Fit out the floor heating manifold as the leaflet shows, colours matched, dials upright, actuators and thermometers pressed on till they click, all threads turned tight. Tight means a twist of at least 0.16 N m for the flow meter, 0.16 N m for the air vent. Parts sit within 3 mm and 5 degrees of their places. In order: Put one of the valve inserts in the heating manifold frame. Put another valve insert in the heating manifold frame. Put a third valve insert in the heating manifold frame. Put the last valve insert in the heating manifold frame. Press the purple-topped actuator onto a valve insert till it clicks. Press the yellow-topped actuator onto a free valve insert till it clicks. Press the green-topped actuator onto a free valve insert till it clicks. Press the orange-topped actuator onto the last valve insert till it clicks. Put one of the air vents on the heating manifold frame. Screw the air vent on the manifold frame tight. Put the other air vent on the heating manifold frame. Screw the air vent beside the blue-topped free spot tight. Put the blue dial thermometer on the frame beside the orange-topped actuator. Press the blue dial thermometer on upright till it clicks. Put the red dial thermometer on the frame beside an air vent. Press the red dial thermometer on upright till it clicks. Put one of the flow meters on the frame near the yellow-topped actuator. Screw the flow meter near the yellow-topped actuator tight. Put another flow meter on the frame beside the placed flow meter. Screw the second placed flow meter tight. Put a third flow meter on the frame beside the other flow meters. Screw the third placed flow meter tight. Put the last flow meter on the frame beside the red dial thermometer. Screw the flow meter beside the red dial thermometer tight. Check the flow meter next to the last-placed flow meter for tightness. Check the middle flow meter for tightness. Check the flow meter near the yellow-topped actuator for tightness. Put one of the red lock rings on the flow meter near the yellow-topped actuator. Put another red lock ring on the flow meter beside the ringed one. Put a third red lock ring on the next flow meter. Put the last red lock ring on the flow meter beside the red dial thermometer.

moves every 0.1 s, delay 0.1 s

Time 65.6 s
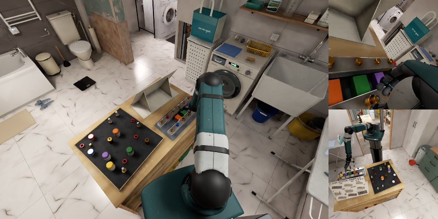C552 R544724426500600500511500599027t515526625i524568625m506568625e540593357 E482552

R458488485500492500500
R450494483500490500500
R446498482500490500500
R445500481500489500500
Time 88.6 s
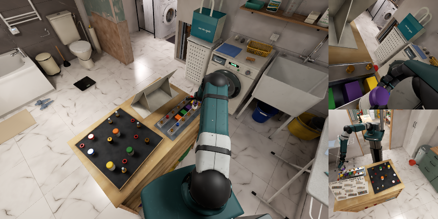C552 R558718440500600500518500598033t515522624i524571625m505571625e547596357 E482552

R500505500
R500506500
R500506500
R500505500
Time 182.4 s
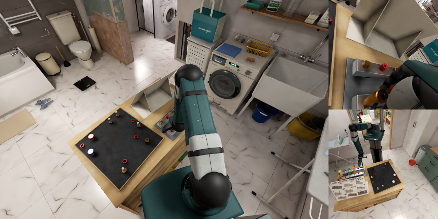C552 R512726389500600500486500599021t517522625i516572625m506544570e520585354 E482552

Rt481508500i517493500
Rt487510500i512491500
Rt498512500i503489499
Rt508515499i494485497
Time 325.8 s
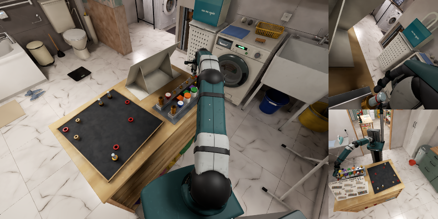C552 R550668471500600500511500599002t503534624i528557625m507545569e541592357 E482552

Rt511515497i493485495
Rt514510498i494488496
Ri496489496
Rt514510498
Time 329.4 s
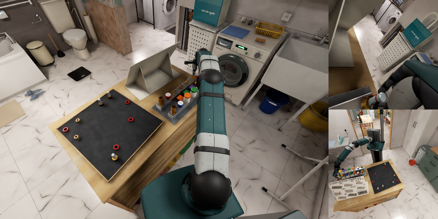C552 R550668471500600500511500599010t513529624i519562625m507545569e541592357 E482552

Rt489506500i510494500
Rt497509500i504492499
Rt506512499i497488497
Rt512516497i493484494
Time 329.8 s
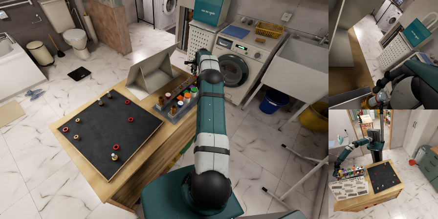C552 R551668471500600500511500599000t505537624i526553625m507545569e541592357 E482552

Rt514510498i494488496
Ri495489496
Rt514511497
Ri496488494
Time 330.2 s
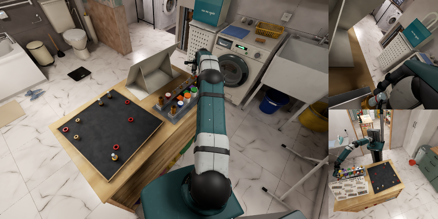C552 R550668471500600500511500599000t507535625i523554626m507545569e541592357 E482552

Rt513514495
Rt512515494i496486493
Rt512516494
Rt511517494
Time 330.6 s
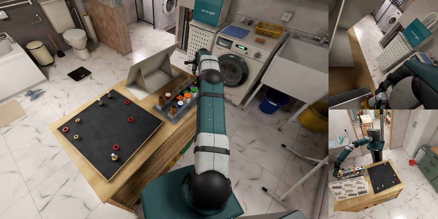C552 R550668471500600500511500599003t511533624i518557625m507545569e541592357 E482552

Ri501484494
Rt504500499i499501500
Rt503497499i499504500
Rt503496500i499505500
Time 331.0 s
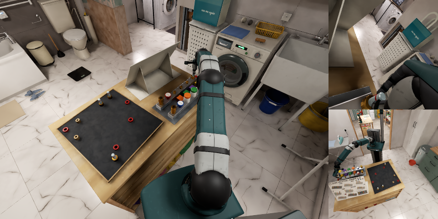C552 R550668471500600500511500599006t515531624i516559626m507545569e541592357 E482552

Rt499497500i501503500
Rt493499500i506501500
Rt488503500i510497500
R500500500t488506500i511495500
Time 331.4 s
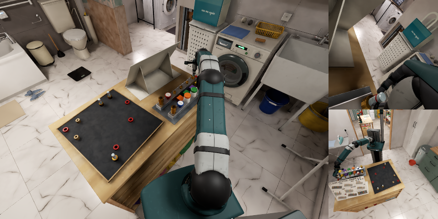C552 R550668471500600500511500599009t510529624i521561626m507545569e541592357 E482552

Rt493507500i506493499
Rt503511499i499490498
Rt510514497i494485495
Rt512515496i493485494
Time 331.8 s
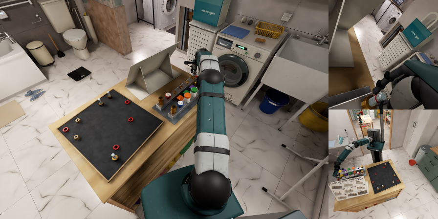C552 R550668471500600500511500599000t506537624i526553625m507545569e541592357 E482552

R500500500t513510498i495489496
Rt513510498
Rt514511497i496489495
Rt514512496i496488494
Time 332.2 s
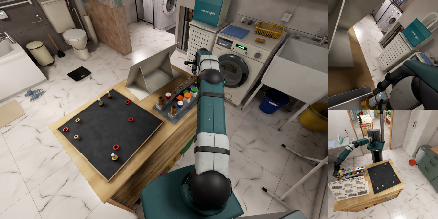C552 R550668471500600500511500599000t507536624i524554626m507545569e541592357 E482552

Rt514514495i496487494
Rt513515494
Rt512516494i497485494
Rt511517494
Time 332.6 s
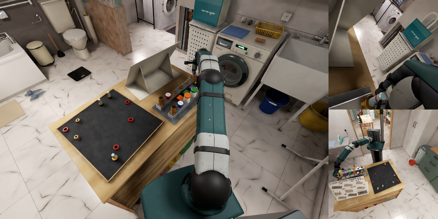C552 R550668471500600500511500599002t510534624i519556626m507545569e541592357 E482552

Rt511518494
Rt505499500i499503500
Rt504496500i500505500
Rt501496499
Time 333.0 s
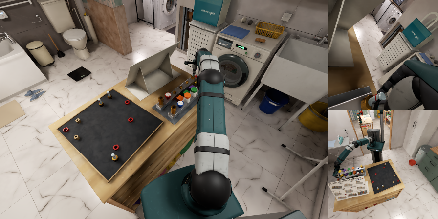C552 R550668471500600500511500599007t516530624i516561626m507545569e541592357 E482552

Rt496498499i504502499
Rt490501500i509499500
Rt487505500i511496500
Rt491506500i509494500
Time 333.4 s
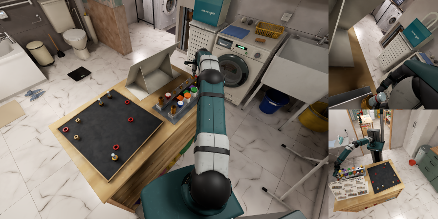C552 R551668471500600500511500599006t505531624i526560626m507545569e541592357 E482552

Rt499509499i502492498
Rt508513498i496487496
Rt512515497i493484494
Rt513510498i494489496
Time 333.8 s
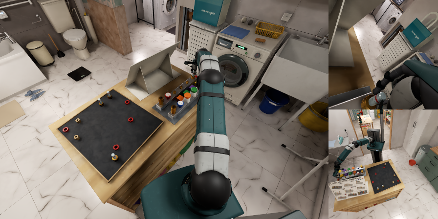C552 R551668471500600500511500599000t506537624i526553625m507545569e541592357 E482552

Rt513510498
Rt513511497
Rt513513496
Rt513514495i497487494
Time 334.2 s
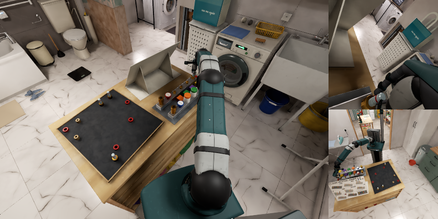C552 R550668471500600500511500599000t508535624i523555626m507545569e541592357 E482552

Rt513515495
Rt512516494i496485493
hold
Ri499484494
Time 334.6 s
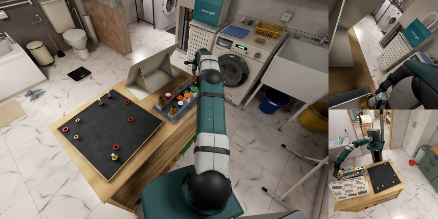C552 R550668471500600500511500599003t512533624i516557625m507545569e541592357 E482552

Rt505500499i500501500
Rt504497499i500504500
Rt503496500i500505500
Rt498497500i502503500
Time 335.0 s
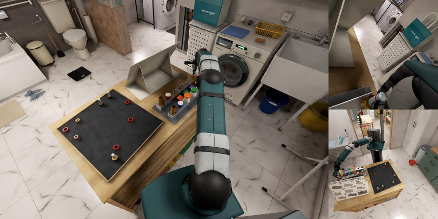C552 R550668471500600500511500599007t516530624i516561626m507545569e541592357 E482552

R500500500t492500500i507500500
Rt488503500i511497500
Rt488506500i510494500
Rt495508500i505493499
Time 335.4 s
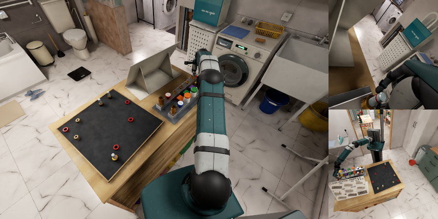C552 R550668471500600500511500599006t505531624i526560626m507545569e541592357 E482552

Rt504512499i497489497
Rt511515497i493485495
Rt514510498
Rt514510498i496489496
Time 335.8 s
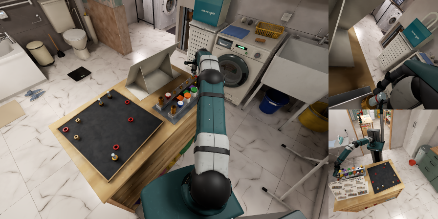C552 R550668471500600500511500599000t505537624i524554625m507545569e541592357 E482552

Rt514510497
Rt513512496i496489495
Rt513514495i496487494
hold
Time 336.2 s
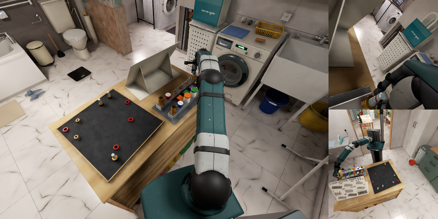C552 R550668471500600500511500599001t509534624i521556626m507545569e541592357 E482552

Rt512516494i497486493
Rt512517494
Ri499484493
Rt504500499i499501500
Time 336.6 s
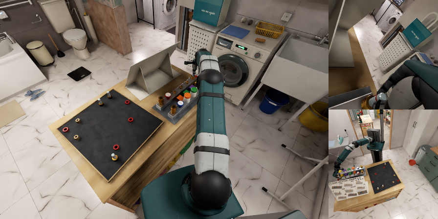C552 R550668471500600500511500599003t514533625i516558625m507545569e541592357 E482552

Rt503498499i500503500
Rt502496499i499505500
Rt500497500i501503500
R501500500t494498500i505501500
